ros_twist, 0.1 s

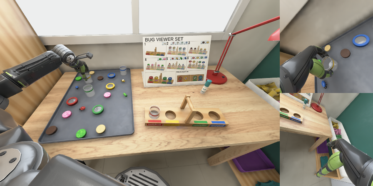R 194 -466 919, 0 0 -100, 99 -14 0, 96, tips 15 -12 123, 21 106 124, 4 106 125, -13 107 122, -28 104 102. L 501 552 796, 1 0 -100, -83 -56 -1, 48, tips 15 -14 125, 24 -77 125, 6 -77 126, -10 -40 66, -22 -39 59. Base. Head 20 45. Camera 96 28 1192, 67 24 -71, 34 -94 0

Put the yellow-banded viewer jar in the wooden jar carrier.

right_twist: {linear: {x: 0.000, y: 0.000, z: 0.000}, angular: {x: 0.00, y: 0.00, z: 0.00}}
right_gripper: {position: 0.096}
right_thumb: {thumb_x: 0.000, thumb_y: 0.000, thumb_z: 0.000}
right_index: {index_x: 0.000, index_y: 0.000, index_z: 0.000}
right_middle: {middle_x: 0.000, middle_y: 0.000, middle_z: 0.000}
right_ring: {ring_x: 0.000, ring_y: 0.000, ring_z: 0.000}
right_little: {little_x: 0.000, little_y: 0.000, little_z: 0.000}
left_twist: {linear: {x: -0.001, y: -0.004, z: 0.008}, angular: {x: 0.00, y: 0.00, z: 0.00}}
left_gripper: {position: 0.041}
left_thumb: {thumb_x: 0.000, thumb_y: 0.000, thumb_z: 0.000}
left_index: {index_x: 0.000, index_y: 0.000, index_z: 0.000}
left_middle: {middle_x: 0.000, middle_y: 0.021, middle_z: 0.000}
left_ring: {ring_x: 0.000, ring_y: 0.000, ring_z: 0.000}
left_little: {little_x: 0.000, little_y: 0.000, little_z: 0.000}
cmd_vel: {linear: {x: 0.000, y: 0.000}, angular: {z: 0.00}}
head: {pan: 0.00, tilt: 0.00}
